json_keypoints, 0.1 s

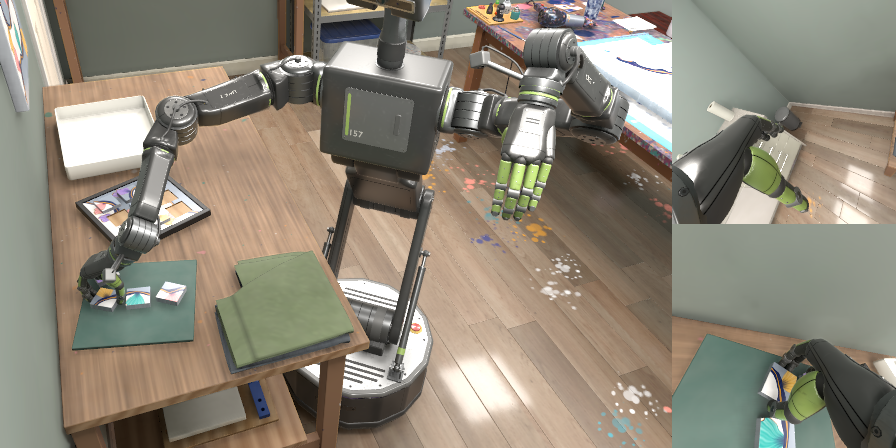R 581 -480 827, 1 1 -100, 12 -99 -1, 51, tips 15 13 124, 24 80 126, 6 79 126, -10 40 66, -21 39 60. L 498 298 1294, 0 0 -100, -100 0 0, 96, tips 15 12 123, 21 -106 124, 4 -106 125, -13 -107 122, -28 -104 102. Base. Camera 1339 241 1871, -74 -19 -65, -30 95 6
{"right": {"points": [579.8, -481.4, 947.1, 576.9, -445.0, 827.3, 585.1, -515.9, 826.8], "thumb": [15.2, 13.1, 124.2], "index": [23.6, 79.5, 125.6], "middle": [6.1, 79.3, 125.8], "ring": [-9.9, 40.2, 66.0], "little": [-21.4, 38.9, 59.5]}, "left": {"points": [498.4, 298.2, 1414.4, 440.1, 298.1, 1294.5, 556.1, 298.2, 1294.2], "thumb": [15.1, 12.0, 123.1], "index": [21.1, -105.6, 124.2], "middle": [4.0, -106.2, 125.3], "ring": [-12.5, -106.9, 121.5], "little": [-28.1, -104.4, 102.2]}, "base": [0.0, 0.0, 0.000]}

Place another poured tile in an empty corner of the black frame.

{"right": {"points": [579.9, -481.4, 947.2, 578.0, -454.2, 827.4, 584.1, -506.6, 827.0], "thumb": [16.2, 32.5, 121.8], "index": [22.6, 70.7, 124.6], "middle": [6.0, 69.4, 123.7], "ring": [-9.9, 40.2, 63.0], "little": [-20.4, 38.9, 56.5]}, "left": {"points": [498.5, 298.0, 1414.3, 440.2, 298.0, 1294.4, 556.2, 298.0, 1294.2]}, "base": [-0.3, 0.0, 0.000]}
